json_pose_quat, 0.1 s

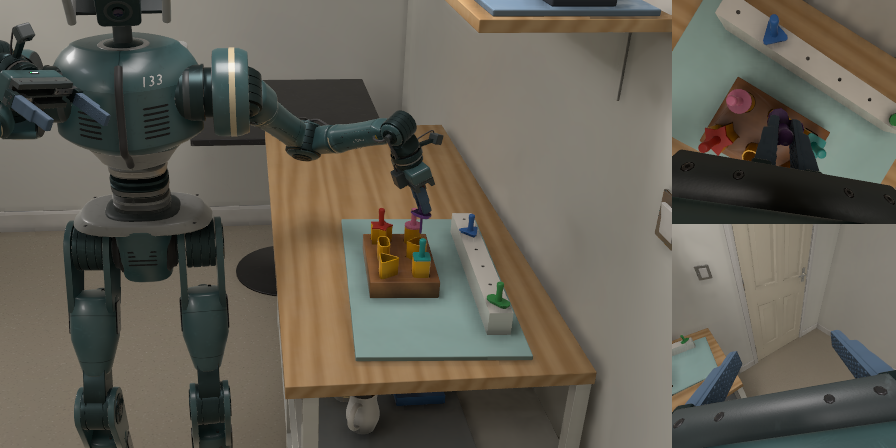R 446 -26 1347, 61 72 -32, 79 -57 23, 110. L 45 636 987, -9 35 -93, 96 26 0, 14. Base. Camera 1718 244 1797, -89 10 -45, 10 99 2
{"right": {"position": [0.446, -0.026, 1.347], "rotation": [0.179, -0.689, -0.431, -0.555], "gripper": 0.110}, "left": {"position": [0.045, 0.636, 0.987], "rotation": [0.145, -0.597, -0.781, -0.111], "gripper": 0.014}, "base": [0.000, 0.000, 0.000]}

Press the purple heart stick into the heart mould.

{"right": {"position": [0.447, -0.026, 1.347]}, "left": {"position": [0.045, 0.631, 0.979], "rotation": [0.149, -0.569, -0.801, -0.106], "gripper": 0.000}}
